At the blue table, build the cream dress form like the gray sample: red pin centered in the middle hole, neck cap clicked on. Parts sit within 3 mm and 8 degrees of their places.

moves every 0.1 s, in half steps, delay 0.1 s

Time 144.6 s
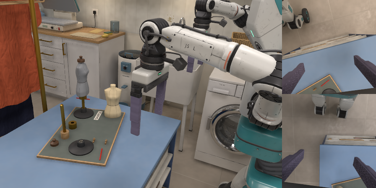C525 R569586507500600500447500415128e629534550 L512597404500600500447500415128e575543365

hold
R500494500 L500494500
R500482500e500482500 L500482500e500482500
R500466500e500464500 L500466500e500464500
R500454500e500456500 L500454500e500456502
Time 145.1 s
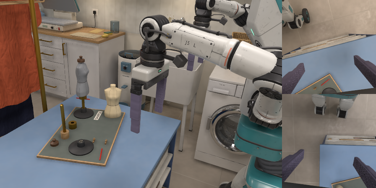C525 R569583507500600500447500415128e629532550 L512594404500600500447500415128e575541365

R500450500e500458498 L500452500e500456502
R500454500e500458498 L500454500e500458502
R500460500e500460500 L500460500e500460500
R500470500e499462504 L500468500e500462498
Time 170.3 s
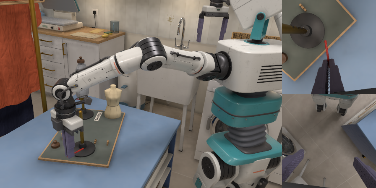C525 R600570571500600500405500469128e673517565 L443651430501600500569500428004e511553432

L444474569500564502500
L448474580500564502500
L454476581500562502500
L481482568500550500500
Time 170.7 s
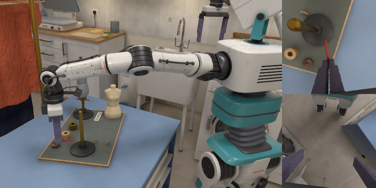C525 R600570571500600500405500469128e673517565 L430645444500600500527500404004e503561441

L507488548500534500500
L522490525502518502500
L525496507
L518500499
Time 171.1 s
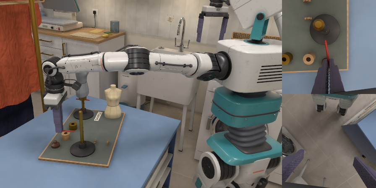C525 R600570571500600500405500469128e673517565 L430642455499600499499499400004e503560442

L510502500500500498500
hold
hold
hold
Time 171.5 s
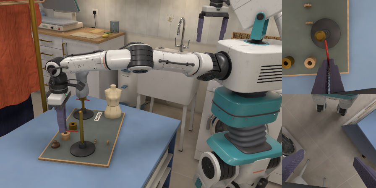C525 R600570571500600500405500469128e673517565 L432642455500600500499500400004e504558440

L506500499
L512500500
L514498501e507482493
L515500499
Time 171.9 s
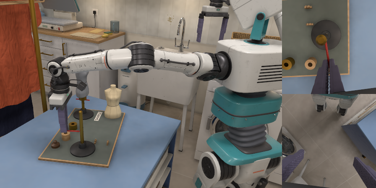C525 R600570571500600500405500469128e673517565 L434642455500600500499500400004e505557439

L519500498
L522500500
L527498499
L531500500
